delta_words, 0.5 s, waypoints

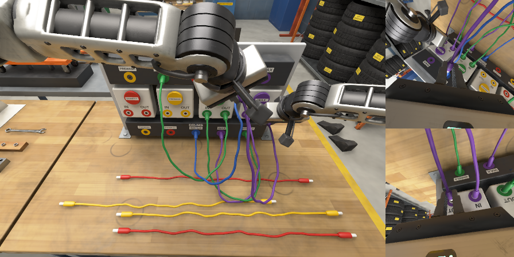R 253 394 415, 1 84 54, -100 0 2, 13. L 105 222 316, 44 72 54, -84 54 -4, 13. Base. Head 0 46. Camera 552, 0 72 70, 100 0 0

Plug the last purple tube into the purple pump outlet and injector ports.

R right 1 away 11 tipnear 1 close 13 L right 0 close 13 B500500500
